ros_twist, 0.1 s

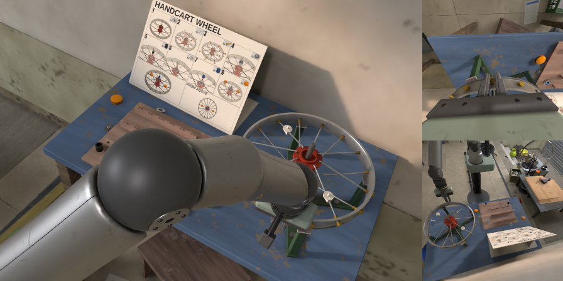R 553 -298 132, 28 2 -96, -5 100 0, 11. Camera 37 -334 916, 61 26 -75, 48 -87 9

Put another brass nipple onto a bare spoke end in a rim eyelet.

twist: {linear: {x: 0.004, y: -0.007, z: -0.005}, angular: {x: 0.00, y: 0.00, z: 0.00}}
gripper: {position: 0.021}
